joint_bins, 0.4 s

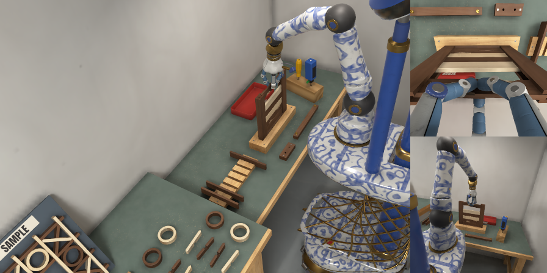R joints -4 11 -15 115 6 51 -74, 456 -59 282, 7 2 -100, 50 86 5, 7, tips 0 -11 145, 8 2 143, -13 9 146. Torso joints 536. Base. Camera -239 1208 1395, 49 -53 -69, -82 -55 -15

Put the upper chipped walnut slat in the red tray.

124 117 128 113 118 152 138 0 128 128 128 128 128 128 128 128 128 128 128 128 128
